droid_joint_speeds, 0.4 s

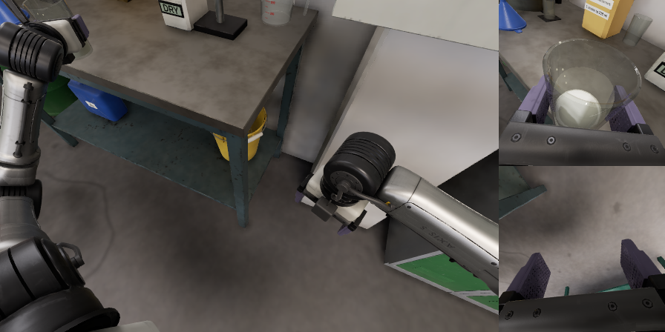R joints 89 12 -86 104 -91 94 -88, 435 43 568, 0 0 -100, 0 -100 0, 94. L joints -20 57 61 123 16 -82 -141, 313 716 745, 51 83 -21, 85 -52 0, 72. Torso joints 89. Base. Camera 211 46 1003, 39 35 -85, 67 -74 0

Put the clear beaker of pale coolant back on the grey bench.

[0.00, 0.00, 0.00, 0.00, 0.00, 0.00, 0.00, 0.00, 0.16, 0.38, -0.60, -0.36, 0.03, 0.36, 0.36, 0.31, 0.000, 0.000, 0.000, 0.000]
